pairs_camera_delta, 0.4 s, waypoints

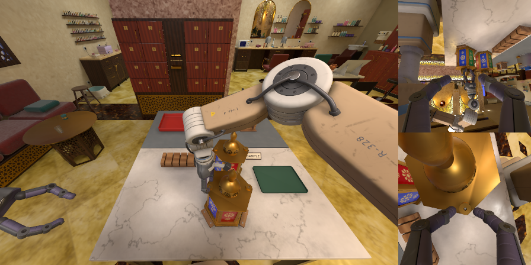R 41 204 529, 16 79 59, -35 60 -72, 29, tips 0 -23 146, 0 23 146. L -366 203 355, 79 31 53, -26 -61 75, 49, tips 0 33 146, 0 -32 147. Base. Camera 701, 0 -78 -63

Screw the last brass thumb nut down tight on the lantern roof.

R: position x=+0 y=+11 z=+8 rotation rx=-1.8 ry=-32.1 rz=-25.7 grip=-1 thumb thumb_x=+0 thumb_y=+0 thumb_z=+0 index index_x=+0 index_y=+0 index_z=+0 | L: position x=+0 y=+0 z=+0 grip=+1 thumb thumb_x=+0 thumb_y=+0 thumb_z=+0 index index_x=+0 index_y=-1 index_z=+0 | base forward=+0 left=+0 turn_left=+0.0
